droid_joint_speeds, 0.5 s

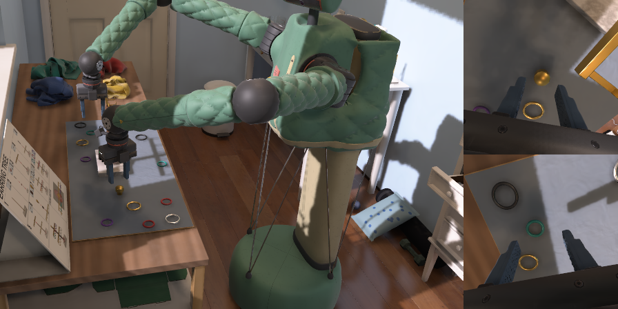R joints 109 37 -125 95 104 -66 -40, 841 -218 90, 1 0 -100, -100 0 -1, 62. L joints 109 42 -124 101 100 -66 165, 795 239 74, 0 -1 -100, -93 -37 1, 44. Torso joints 617. Base. Camera 933 1677 973, -30 -82 -49, -95 30 8

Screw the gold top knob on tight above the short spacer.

[0.00, 0.00, 0.00, 0.00, 0.00, 0.00, 0.00, 0.44, -0.01, 0.00, 0.00, 0.00, 0.00, 0.00, 0.02, 0.60, 0.000, 0.000, 0.000, 0.000]
